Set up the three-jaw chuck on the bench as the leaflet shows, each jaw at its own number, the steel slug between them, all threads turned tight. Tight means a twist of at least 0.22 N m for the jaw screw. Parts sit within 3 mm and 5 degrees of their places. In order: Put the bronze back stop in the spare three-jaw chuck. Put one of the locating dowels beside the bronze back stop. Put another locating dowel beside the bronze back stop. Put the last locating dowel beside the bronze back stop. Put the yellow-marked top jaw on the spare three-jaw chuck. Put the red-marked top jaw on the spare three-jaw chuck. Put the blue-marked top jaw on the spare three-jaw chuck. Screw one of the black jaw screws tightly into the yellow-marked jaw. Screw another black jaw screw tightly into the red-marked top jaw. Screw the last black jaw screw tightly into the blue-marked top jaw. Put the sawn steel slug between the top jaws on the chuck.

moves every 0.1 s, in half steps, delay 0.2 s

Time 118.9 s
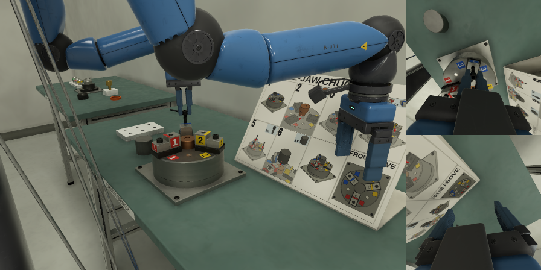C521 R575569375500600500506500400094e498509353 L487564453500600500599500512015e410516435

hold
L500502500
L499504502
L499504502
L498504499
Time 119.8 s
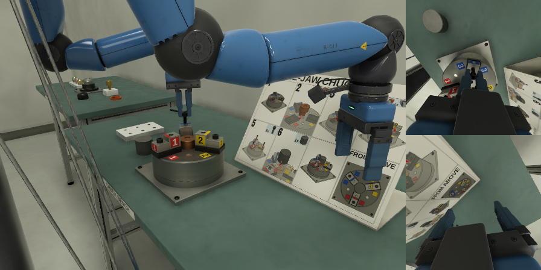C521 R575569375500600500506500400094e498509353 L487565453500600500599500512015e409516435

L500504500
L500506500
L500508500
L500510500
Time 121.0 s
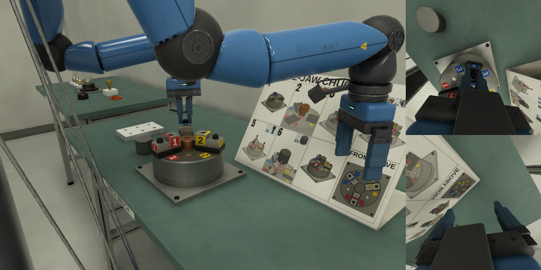C521 R575569375500600500506500400094e498509353 L487571453500600500599500512015e409516435

hold
hold
hold
hold
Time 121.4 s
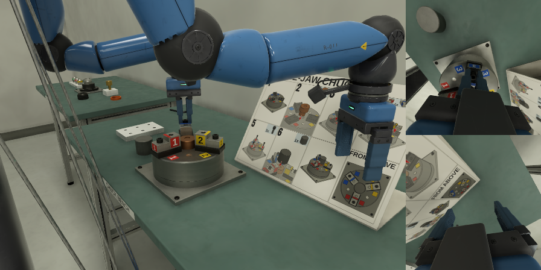C521 R575569375500600500506500400094e498509353 L487571453500600500599500512015e409516435

hold
L500500500500500500510
L502500501500500500503
L503502500
L502504497
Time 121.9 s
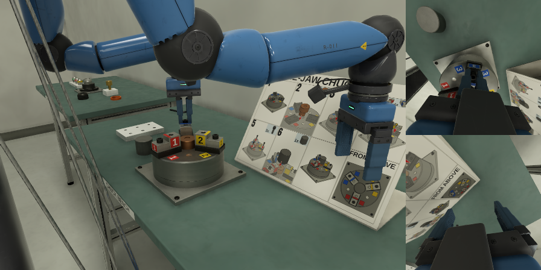C521 R575569375500600500506500400094e498509353 L487571453500600500599500512017e409516435

L506504509
L514502535
L510500540
L498496523
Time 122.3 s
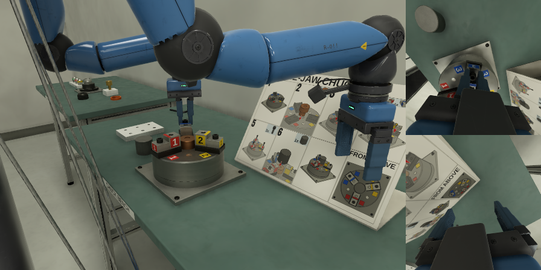C521 R575569375500600500506500400094e498509353 L487571455499600500599501512019e411516435

L488496493
L482500464500500500500
L492500461
L504500475
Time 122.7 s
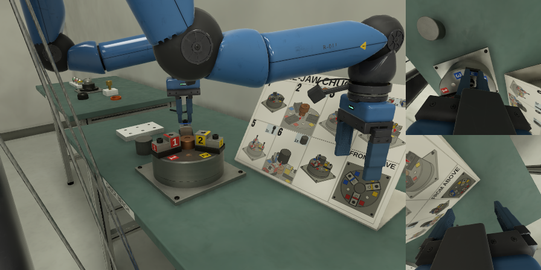C521 R575569376500600500506500400094e498509353 L486571457500600500599500512019e408516435

L514500505
L518498536
L510498543
L498498526
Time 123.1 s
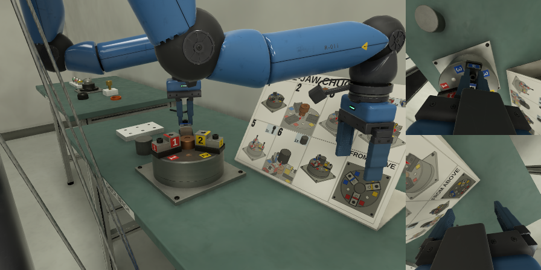C521 R574569375500600500506500400094e498509353 L487571454499600500599501512019e411516435

L486500495
L480500463
L491498458
L504500475
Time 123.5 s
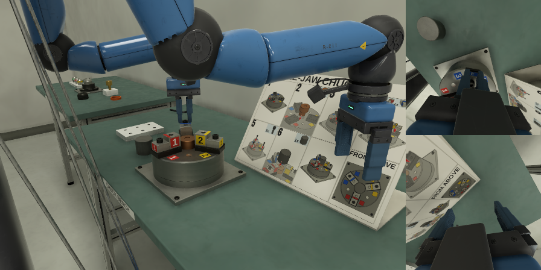C521 R575570376500600500506500400094e498509353 L486571457500600500599500512019e408516435

L514500505
L518498536
L510498543
L498498526
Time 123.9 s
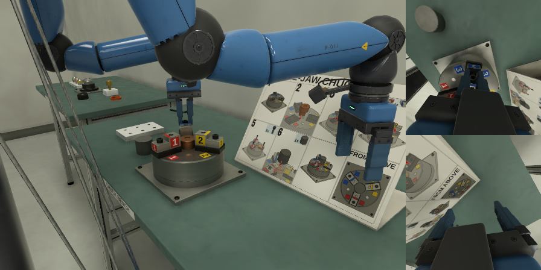C521 R574569375500600500506500400094e498509353 L487571454499600500599501512019e411516435

L486500495
L480500463
L491498458
L504498475
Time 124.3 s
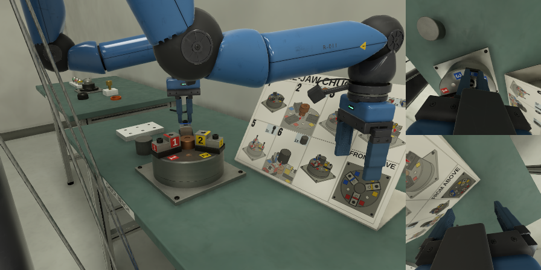C521 R575570376500600500506500400094e498509353 L486571457500600500599500512019e408516435

L514498505
L518500536
L512500541
L498498526
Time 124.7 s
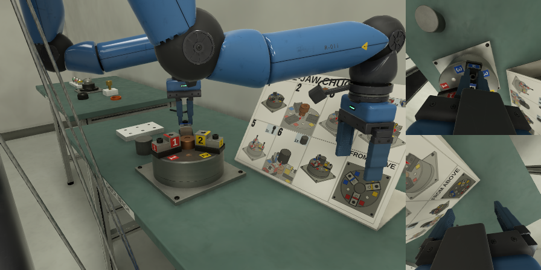C521 R574569375500600500506500400094e498509353 L487571454499600500599501512019e411516435

L488498496
L480500463
L491498458
L504498475
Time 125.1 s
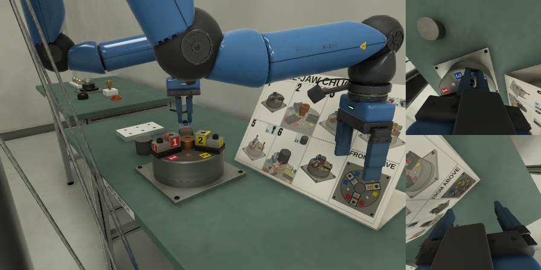C521 R575570376500600500506500400094e498509353 L486571457500600500599500512019e408516435

L514498505
L518498536
L510500543
L498498526
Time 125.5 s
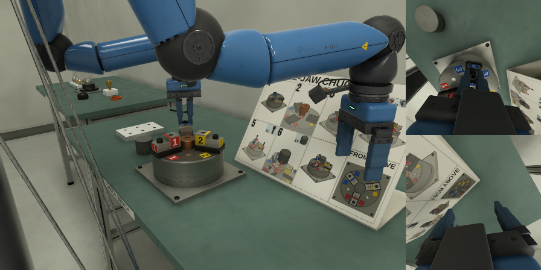C521 R574569375500600500506500400094e498509353 L487571454499600500599501512019e411516435

L486498495
L480500463
L491500458
L504500475
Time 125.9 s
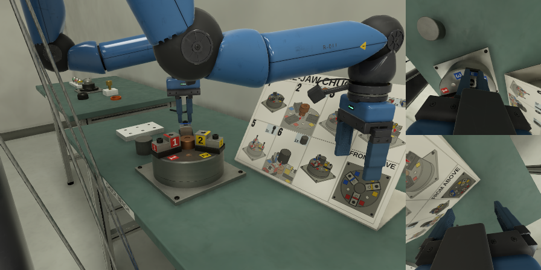C521 R575570376500600500506500400094e498509353 L486571457500600500599500512019e408516435

L514500505
L518498536
L510498543
L498498526
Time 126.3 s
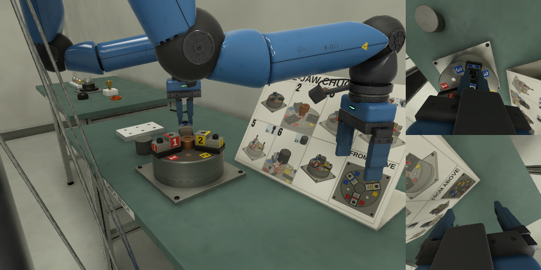C521 R574569375500600500506500400094e498509353 L487571454499600500599501512019e411516435

L488498493
L480500463
L490498460
L504498475
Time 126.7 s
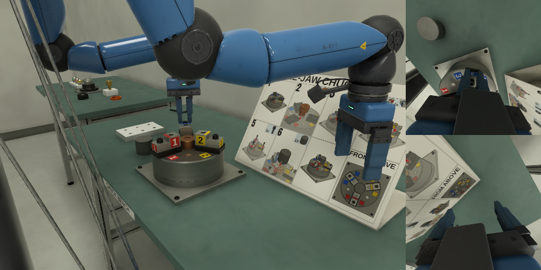C521 R575570376500600500506500400094e498509353 L486571457500600500599500512019e408516435

L514498505
L518498536
L510500543
L498498526
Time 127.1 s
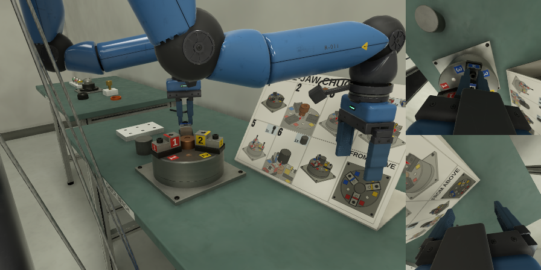C521 R574569375500600500506500400094e498509353 L487571454499600500599501512019e411516435

L486498495
L480500463
L491500458
L504500471
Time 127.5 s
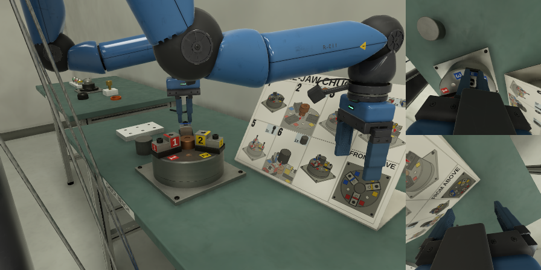C521 R575570376500600500506500400094e498509353 L486571457500600500599500512019e408516435

L513500502
L519500534
L512500541
L498498526
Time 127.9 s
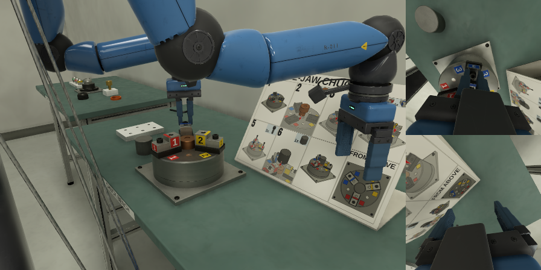C521 R574569375500600500506500400094e498509353 L487571454499600500599501512019e411516435

L488498499
L481500466
L489498464500490500500
L499498484499472502500
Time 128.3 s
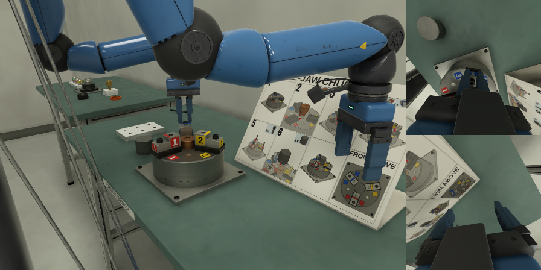C521 R575570376500600500506500400094e498509353 L486571457500600500599500512019e408516435

L501496498499448502500
L499496502500420500500
L499500502500428500482
L500502503499466502500
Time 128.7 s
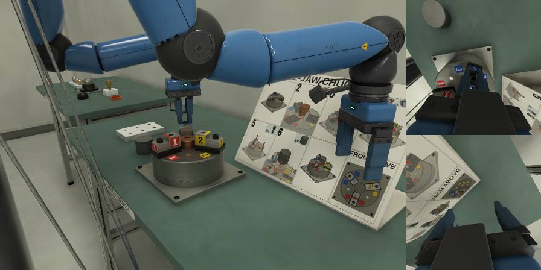C521 R575569375500600500506500400094e498509353 L486571454500600500591500542018e409516435

hold
hold
L500498500501500498500
hold
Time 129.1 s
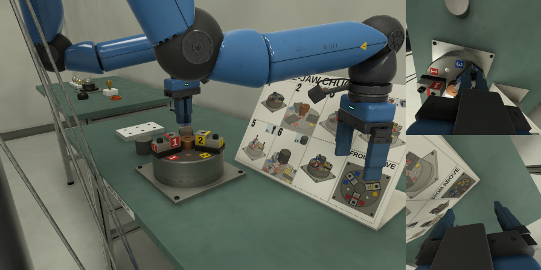C521 R575569375500600500506500400094e498509353 L486571454499600499578501563014e409516435

hold
hold
hold
L503500502500544500500
L506500502500580500500
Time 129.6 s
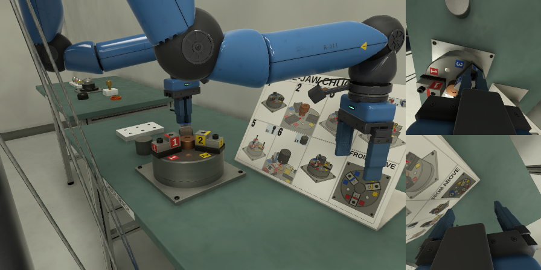C521 R575569375500600500506500400094e498509353 L486571454500600500577500563014e409516435

L504500501500558500500
hold
hold
hold
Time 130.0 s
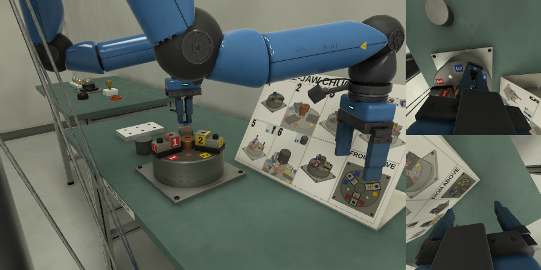C521 R575569375500600500506500400094e498509353 L486571454499600500595501530015e409516435

L502500501500502500510
L502500501500502500504
hold
hold
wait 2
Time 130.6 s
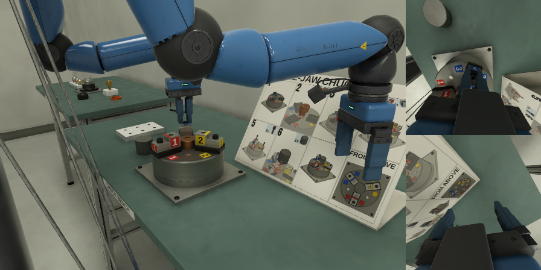C521 R575569375500600500506500400094e498509353 L487571455500600500596500530025e410516435

hold
hold
L493476502
L485460506500496500540
L465480516500490500540
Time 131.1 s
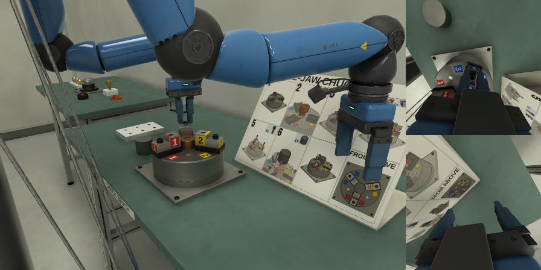C521 R575569375500600500506500400094e498509353 L486570455499600500596501529019e409516435

L441510528500482500540
L418534539500476500540
L406546545500472500540
L401550546500470500537
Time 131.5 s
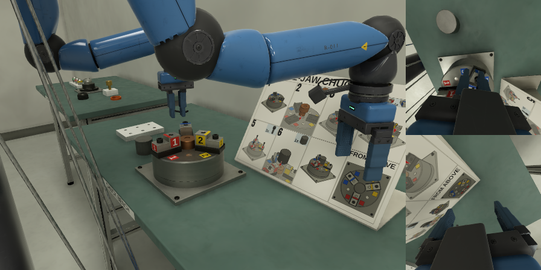C521 R575569375500600500506500400094e498509353 L477568460500600500592500539036e400515431

L406548542502472501500
L424542535502476501500
L444532528503482500500
L469516514
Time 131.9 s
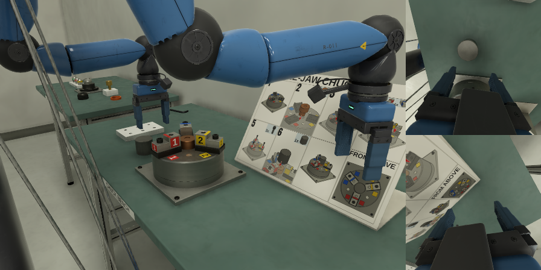C521 R575569375500600500506500400094e498509353 L456579469500600499582501558080e391513422

L489504504502498501500
L499500502
hold
L502504501
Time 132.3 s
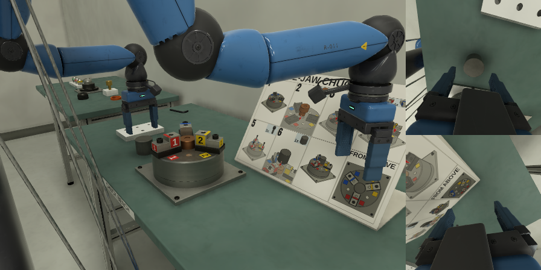C521 R575569375500600500506500400094e498509353 L450582472500600500578500563080e391513419

L502524501
L500546503
L500554503
L500550500
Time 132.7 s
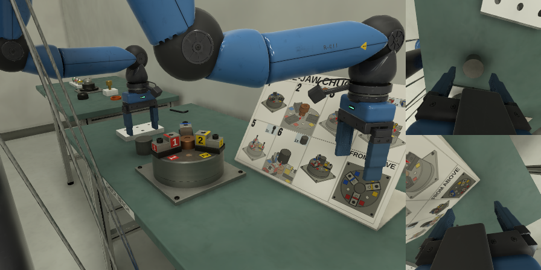C521 R575569375500600500506500400094e498509353 L450586472500600500578500563080e392513420

L500530500
L500510500
hold
L498498499500500500462
